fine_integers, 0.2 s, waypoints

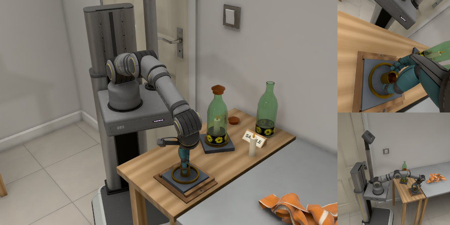R 532 108 54, 19 -7 -98, -92 34 -20, 39, tips 13 13 105, 20 65 106, 6 66 106. Base. Camera 1392 -170 774, -84 23 -50, 28 96 -4
53176,10803,5425,-17246,24744,-2577,3946,1255,1338,10458,1959,6522,10575,558,6566,10578,0,0,0

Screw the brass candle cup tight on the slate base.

53185,10808,5441,-17458,24591,-2577,3949,1241,1351,10458,1965,6538,10589,555,6572,10574,8,0,1
